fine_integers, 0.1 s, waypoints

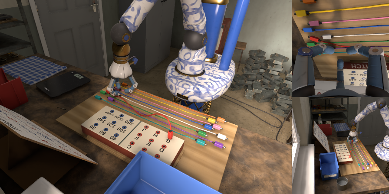R 440 -173 69, -1 -8 -100, 56 82 -8, 34, tips 0 -25 133, 22 13 132, -22 12 132. Base. Camera 968 263 521, -71 -41 -58, -52 85 3
43964,-17266,6931,9251,29880,-1328,3407,0,-2509,13271,2154,1257,13249,-2179,1240,13248,0,0,0

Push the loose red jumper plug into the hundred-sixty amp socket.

43744,-16675,6687,10217,29707,-520,3395,0,-2543,13266,2127,1287,13247,-2135,1211,13239,7,27,3
